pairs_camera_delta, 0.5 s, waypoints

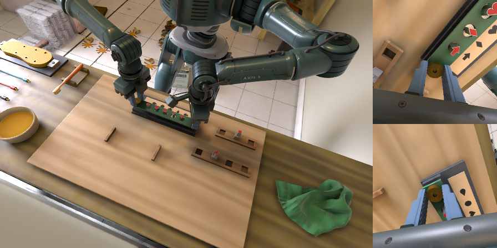R -172 -83 704, -8 52 85, 58 -67 47, 25. L 27 -9 676, -8 53 84, -9 -85 52, 25. Base. Camera 1486, 8 -53 -84

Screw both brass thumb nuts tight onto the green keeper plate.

R: position x=+0 y=+0 z=+0 rotation rx=-6.4 ry=+36.0 rz=+57.9 grip=-6 | L: position x=+1 y=+0 z=+0 rotation rx=-5.9 ry=+36.2 rz=+57.3 grip=-6 | base forward=+0 left=+0 turn_left=+0.0
